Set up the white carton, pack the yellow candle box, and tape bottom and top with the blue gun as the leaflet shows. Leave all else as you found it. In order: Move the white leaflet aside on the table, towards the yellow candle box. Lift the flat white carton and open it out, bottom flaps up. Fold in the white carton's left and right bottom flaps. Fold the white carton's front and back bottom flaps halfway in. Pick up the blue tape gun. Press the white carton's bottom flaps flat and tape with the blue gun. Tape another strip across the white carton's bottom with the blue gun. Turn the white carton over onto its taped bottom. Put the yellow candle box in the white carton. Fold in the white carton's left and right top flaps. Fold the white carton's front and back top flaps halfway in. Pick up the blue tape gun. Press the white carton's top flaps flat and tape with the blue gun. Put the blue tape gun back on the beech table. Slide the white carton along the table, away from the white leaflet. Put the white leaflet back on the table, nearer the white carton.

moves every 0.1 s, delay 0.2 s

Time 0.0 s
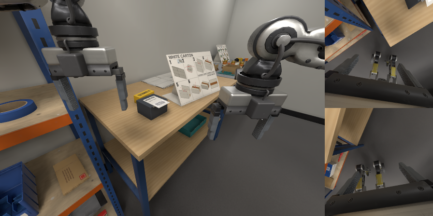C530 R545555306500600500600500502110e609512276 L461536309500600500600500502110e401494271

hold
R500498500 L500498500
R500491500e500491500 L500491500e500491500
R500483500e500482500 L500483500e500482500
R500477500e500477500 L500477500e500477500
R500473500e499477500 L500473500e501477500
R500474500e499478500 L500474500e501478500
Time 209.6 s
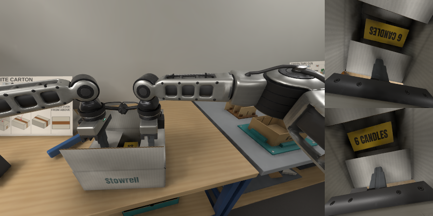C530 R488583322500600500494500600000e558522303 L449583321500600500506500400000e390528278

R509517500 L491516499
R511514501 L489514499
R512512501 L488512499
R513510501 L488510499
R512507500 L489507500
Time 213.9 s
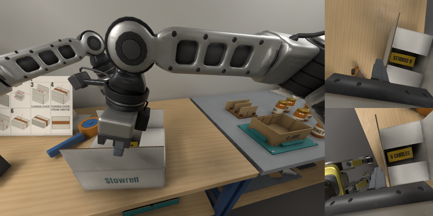C530 R472558293473596499495500600000e559511300 L465558350528595514505513401000e405523289

R494512503500500501500 L507513497500500499500
R498504507500500503500 L503505494499500498500
R500503511500500504500 L500502492498501497500
R500504513500500505500 L500504489498501496500
R500505516500500506500 L500505486497500494500
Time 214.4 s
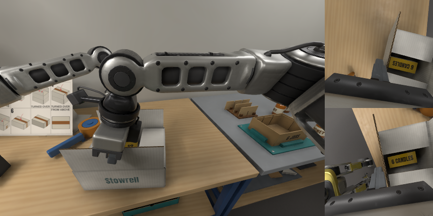C530 R469564295469595498494500600000e557515301 L469564348530595513505512401000e404525289

R499505517500500508500 L501505482496501492500
R499507519500500509500 L500507481495501490500
R500510521500500510500e517515501 L500510480494501490500
R501514520500501508500e515517501 L499515479494501491500
R503517518500501506500e512518501 L497518481495501494500
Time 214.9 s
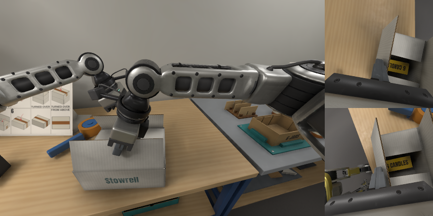C530 R468567303455589497494500600000e565522303 L469566340545589507506505400000e396530284

R504520515e508516501 L495521485
R506523513e507511500 L493522488498500500500
R507524509500500499500 L492524491
R507523506 L492524495
R506516503 L494517498
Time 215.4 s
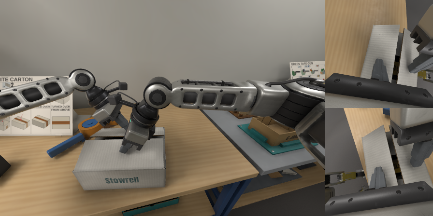C530 R469574310449586497494500600000e568528303 L468574333551586504506501400000e391535280

hold
hold
R502501500 L498502501
R502490498e500499500 L497490503e502491502
R504476495e502484498 L496476506
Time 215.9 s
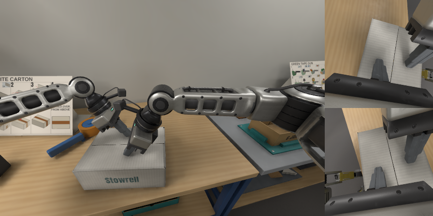C530 R470578311449586497494500600000e570531303 L467578332551586503505500400000e390537278

R508467493e506476496 L492467508
R512463493500501498500e508478495 L488464507
R516460493e511481494 L484460507501500501500
R517462493e512482493 L483462506
R512476496 L488476504500500501500
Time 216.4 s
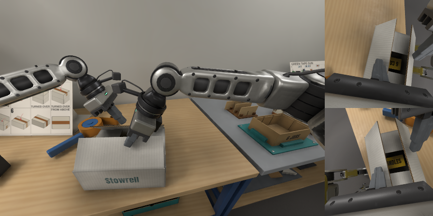C530 R476561308451587498495500600000e574522301 L462561335550587503506500400000e391530279

hold
L500500501
R499500500
hold
hold
R496498504501503501512 L485495499501495499510
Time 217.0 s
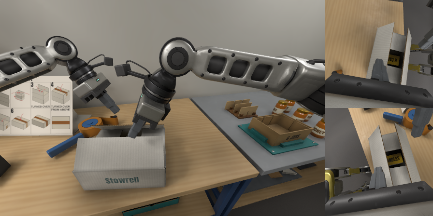C530 R478555307451587498495500600000e576519299 L459555336549587503506500400000e391527279

R493495507501506503524 L469490498501489499500
R491493507501508504500 L458489496501485498500
R491493508501508505513 L454493495502483497506
R491493508501508505500 L449499493502481497500
R491493508501508504512 L445504492501480497506
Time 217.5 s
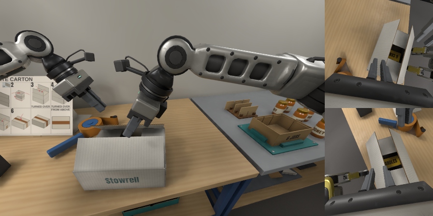C530 R476553309447585503504499600036e575518299 L445551335550586513523502403016e385528271

R492494508501508504500 L445511490501480497500
R492494508501508504512 L446517488502481498506
R492494508501508505500 L448522487502482498500
R492493508501508504513 L449524486501482497506
R492493508501509504500 L449525484501482497500
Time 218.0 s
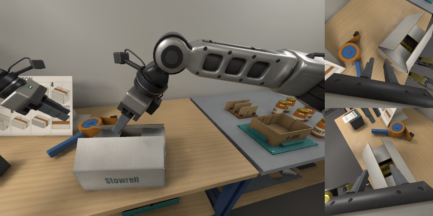C530 R470549314441579514521498598061e574517299 L413558328545582536559503419028e371534242

R492493508501509504512 L449525481502481498506
R492494507501508504500e497491498 L449522479502481498500e500504455
R492494508502508505512e496492498 L449518478501481498506e503505460
R492493508502508505500 L451515478501482498500
R492494508501508504512 L455513478501483498504
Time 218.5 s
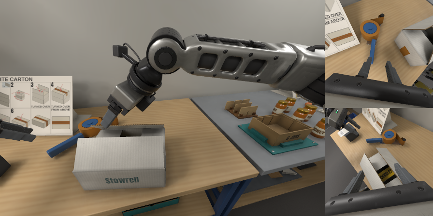C530 R466545318438574525536498593097e572513299 L386570318533579552584502445046e371536218

R492493508501508504500 L460510479502484498500
R493493507501507504500 L467509481501487499500
R496496504501505503500 L481505489500493499500
R499499502500502501500 L494501497500497500500
hold
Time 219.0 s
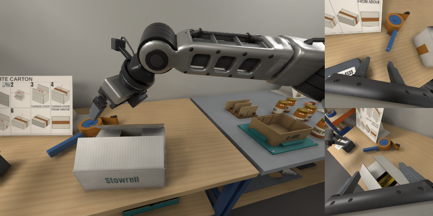C530 R462542322437569535548500588109e569511299 L367575308521577561595499468050e374536205

L500500500
B500500499
B498500489
B494500472
R501500500 L502500501500501500500 B490500455
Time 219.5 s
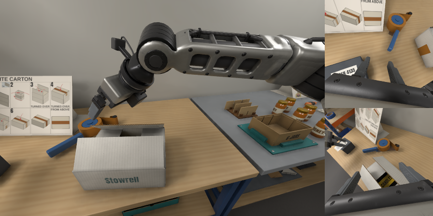C530 R462542322437569535548500587109e568511299 L366575308520577561595500468050e374536204

B488501445
R501500500 B488501443
B490501450
B493500464
B496500482
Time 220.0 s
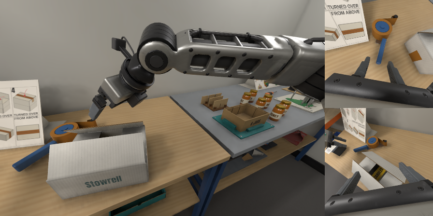C530 R462542322437569535548500588109e569511299 L367575308521577561595500468050e373536205

R499500500 L499500500
R498500500 L499500499
L499500499
hold
hold
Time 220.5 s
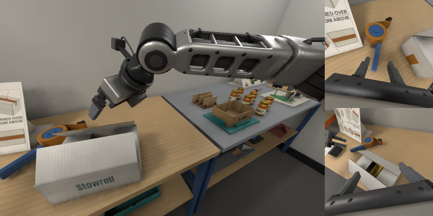C530 R462542322437569535548500588109e569511299 L367575308521577561595500468050e374536205

L503516509
L505533518
L506540522
L506538521500499500497
L505530517
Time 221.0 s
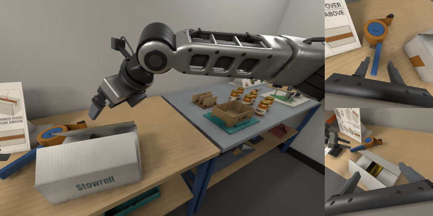C530 R462542322437569535548500588109e569511299 L368586314521577561595500468050e372536210

L504522514500500500497
L504517512
L505517512
L505517513
L504516512
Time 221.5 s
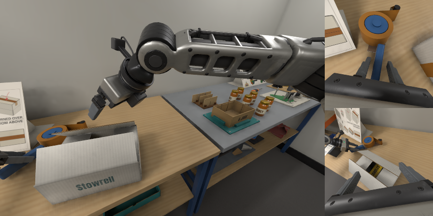C530 R462542322437569535548500588109e569511299 L370598321521577561595500468046e371536218

L502510507
L501503502500499501497
L500500500500499501497
L500500500500500500487
hold
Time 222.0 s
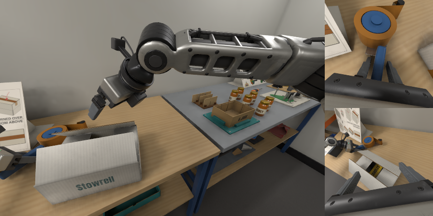C530 R462542322437569535548500588109e568511299 L372603325520577561595500469043e370537224

hold
hold
L500500500500500500485
hold
hold
hold
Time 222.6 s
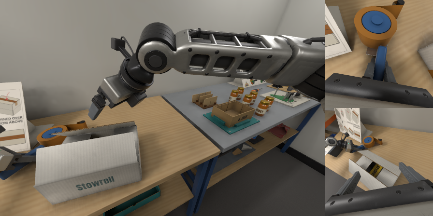C530 R462542322437569535548500588109e569511299 L372603325520577561595500469022e370537224

L500500500500500500490
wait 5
R498500500 L500485499
R496500499500499500500 L500469498
R495500499500498500500 L499456498
R495499499 L499453496503500500500
R495499499500499500500 L498450495
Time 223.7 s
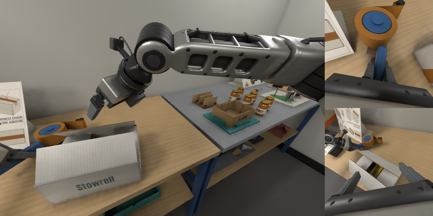C530 R461542322437569534548500588109e568511299 L372596324520578559595500469022e370537223

R495500499501498500500 L497448494503500501500
R495500499 L498448494e500502493
R495500499500499500500 L498449494e500502497
R494499499500499500500 L499451496503502501500e500501501
R494500499500498500500 L502453498503504503500e499500506
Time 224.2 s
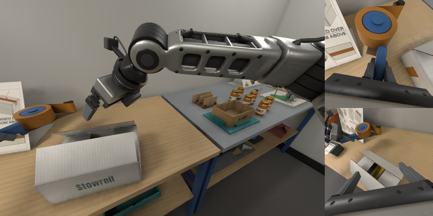C530 R458541321436569533545500589109e565511299 L370566321519577561595502469022e371536217

R494500499500498500500 L506457500504508506500
R493500499500498500500 L510460502505512510500
R491500498500497500500 L515465505506517513500
R491500498500497500500 L519469507507521516500
R491499499500498500500 L521473508508524519500
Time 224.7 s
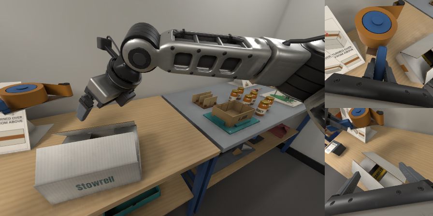C530 R454542321435570530541500591109e561512300 L374544321519577561586517452022e370535223

R490500498500498500500 L522475508509525520500
R490500498500497500500 L522477507508525521500
R490500498500497500500 L522479506508525522500
R490500498500497500500 L522477505509524522500
R490500498500497500500 L522474504509524522500
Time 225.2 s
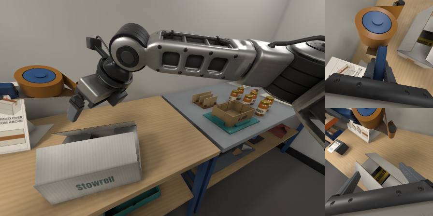C530 R448542320433570526537500593109e556513300 L386532325517577561541551424022e370532233

R491500498 L522472504508523523500
R493499498500498501500 L522470504508522523500e504489517
R493499498 L521469502508522524500e505487517
R494500498500498500500 L521467501507522524500e507484519
R495501499 L521467500507521525500
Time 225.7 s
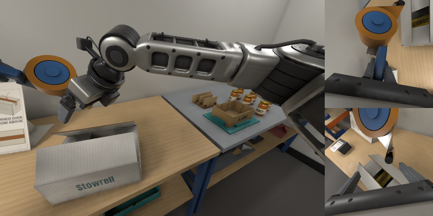C530 R444542319432569524533500594109e553514301 L396519327510576565486565426022e372529242

R495500499500498500500 L521467500507520525500
R495500498 L521467499507519526500
R495500499500499500500 L520466498506519526500
R496500499500499500500 L520468497505517525500
R495500498500498500500 L518470497505515523500
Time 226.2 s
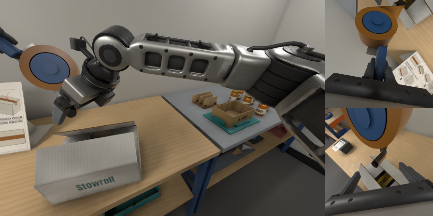C530 R441542318432570521530500595109e550514301 L409500327498570571425546452022e378517255

R495500498 L516474497505513521500
R495500499500499500500 L513478497504511518500
L508487498502506510500
hold
L500499500
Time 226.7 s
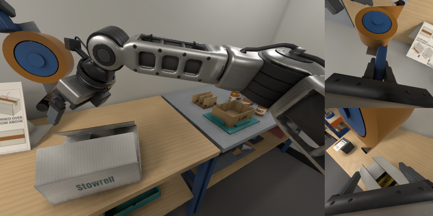C530 R438542318431570520528500596109e547515301 L416488325489563577405517473022e383509260

hold
R500503499 L503499500500500500500
R500519499500499500500e502506502 L519501507500500502500e507490504
R499535498e503513504 L537504514499500504500e516481510
R500536499500501502500e504514504 L547505517498500505500e523477514
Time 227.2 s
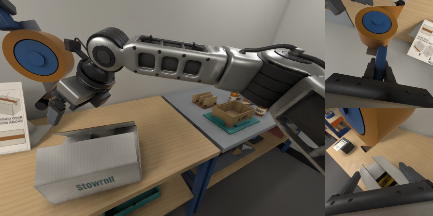C530 R438545317431570519527500596109e548516301 L419488327489563576405516473022e385507261

R501529499501504503496 L547505517498500505500e527476516
R501525500501505502500 L545505517499500505500e529479518
R500524500501504502500 L545505516499500506500e532481519
R500525500501504502500 L545505517499500506500e536482519
R501524500501505502493 L545505516499500505500e538485519
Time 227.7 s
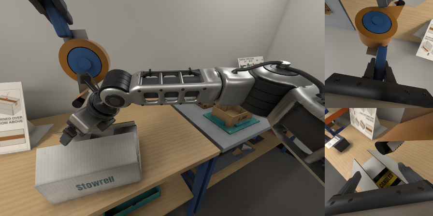C530 R438560317430567524532500595105e549521302 L442491336482564574404506472022e396497268

R500519500501505502500 L542508513499500505500e536490518
R500516500500505501496 L538513511499500504500e532493515
R500515500500505501500 L533519507499500503500e525492507
R501514500501504501495 L529522504499500503500e521494505
R501515499501504501500 L528522502499500503500e521498507
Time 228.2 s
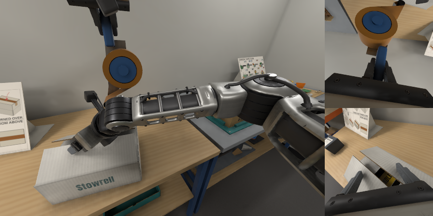C530 R438570317430564531540500592094e549526303 L464497344476564573404496471022e415491278

R501515499501505502495 L528523502499500503500
R501516499500505501500 L529523502499501503500
R501516500500505501496 L528524502499501503500
R501517501500505501500 L528524503499500503500
R501517501500505501500 L528523502499500503500
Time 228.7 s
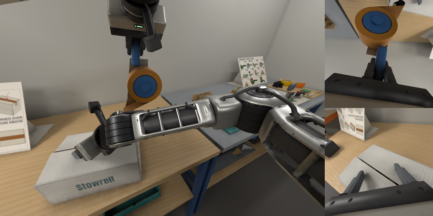C530 R438576317430559539548500588080e548534304 L481511346472564572405489472022e429491284

R501513500 L526526498499500503500
L522529494499500503500
L520531492499500504500e522506505
L520531491498500505500e523505504
L516533490498500504500e521502501
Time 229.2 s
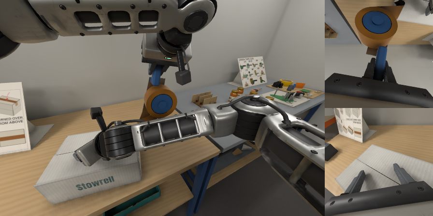C530 R438578317429556543552500586080e548538304 L495526344467563570406482472022e442494289

L509535491499500504500e515502500
L501533494e507505503
L496529497e500508505
L490516497499500500500
L486505496
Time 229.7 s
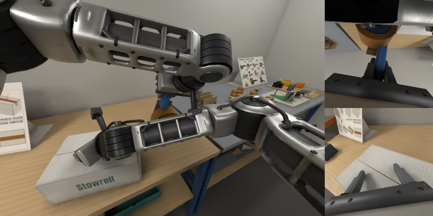C530 R438578317429556543552500586080e548538304 L499544340464562570407477472022e448497291

L484498496
L484497497
L487498498
hold
hold
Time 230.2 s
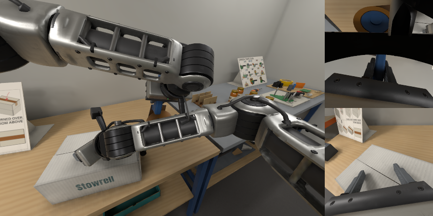C530 R438577317429556543552500586080e548538304 L493545338466563570406480473023e441497291

hold
L497495500
L497490500
L497485501
L497483501
L498483500
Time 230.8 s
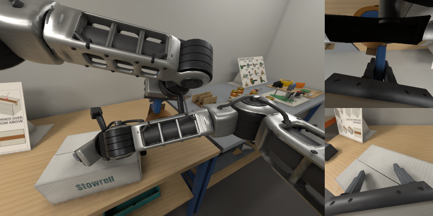C530 R438577317429556543552500586080e548538304 L493542338466563570406479472023e441496290

L499483501
L499483501
L499483501500500501500
L496485500500500499500
L493487499500500497500
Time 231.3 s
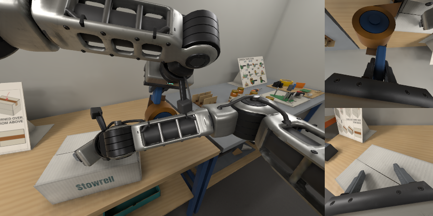C530 R438577317429556543552500586080e548538304 L493534338465563570406478472023e441493288

L489491498501500497500
L486494497501500496500
L484496497501500495500e480497495
L484498496501500495500e479497494
L483500496501499496500
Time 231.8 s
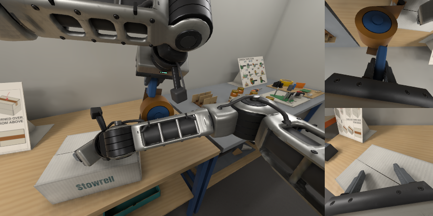C530 R438577317429556543552500586080e548538304 L488529337469564571405485472022e433491286

L483501496501499496500
L484501497501500496500
L486503497
L491503499500500499500
hold
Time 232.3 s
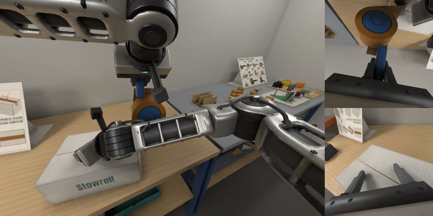C530 R438578317429556543552500586080e548538304 L480528334473564572404492472022e424492284

hold
R502506499498501497490 L498504501500500498500
R503500494498501497460 L496504501
R506498484499500497465e501493500 L495504501500500498500
R508497473499500498460e500495500 L496504500500500498500
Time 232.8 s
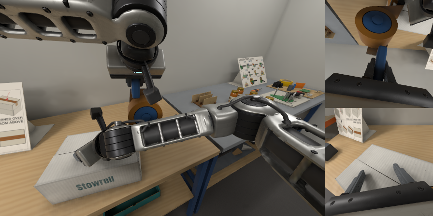C530 R438578317429557543552500585070e548537304 L478528333474564572404493472022e421492283

R509499468499500499465e500499500 L497504499
R508501470500500500500e499501500 L494505499500500497500
R506505481 L479504495501500494500
R502508493 L464503491502500490500
R499510499 L457504489503500488500
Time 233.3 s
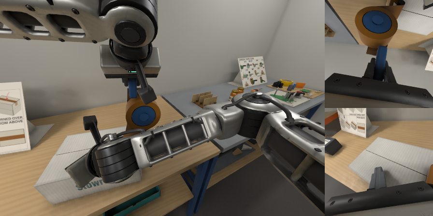C530 R443577303431559542552500585000e548536304 L476528333475564573404495472022e418492282

R500513500 L456505489503499489500e447520471
R501513500 L456507489502499490500
L455508490501500491500
L455509490501500491500
L455510490502500491500
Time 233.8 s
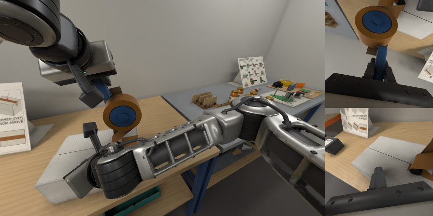C530 R443578301429556543552500585000e548538304 L455527327488563577406517472022e392502268

L455511489501500491500
L455511489501500492500
L456512489501500492500
L456513490500500492500
L456513490500500492500
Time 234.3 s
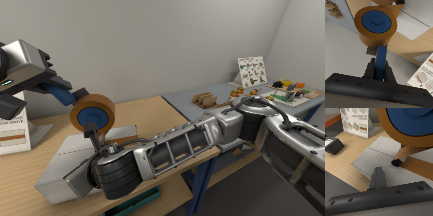C530 R443578301429556543552500585000e548538304 L432528320502558581411538474022e373523243

L456513490500500492500
L457514490501500492500e505536458
L457514490501500493500e508534464
L457515490501500493500e511529469
L458515490501500492500e512524473
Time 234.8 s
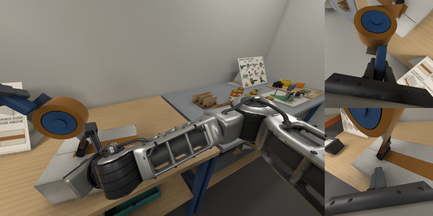C530 R443577301429556543552500585000e548538304 L410532313513552584421557477022e371544216

L459516490501500492500e512522478
L460516491501500493500e511518483
L465514492500500494500e508513489
L470511494500500496500
L472510495500500495500
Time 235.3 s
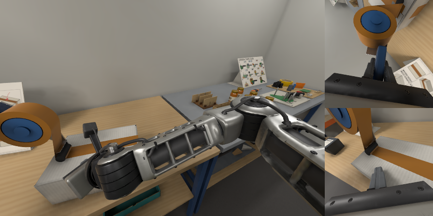C530 R443578301429556543552500585000e548538304 L388538307523543587434573482022e378558202

L473511494501499494500
L474520494502499491500
L477529495503500487500
L483529497505500484500e513523497
L488525498505499483500
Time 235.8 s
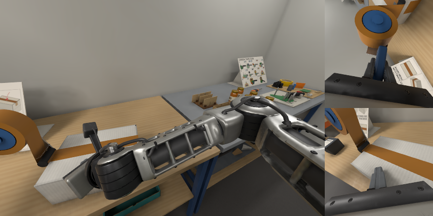C530 R443577301429556543552500585000e548538304 L374544303529537588445582483022e381563199

L493519499505500483500
L496514500505500483500
L495513499504500482500
L495513499504500483500
L498508500503501488500
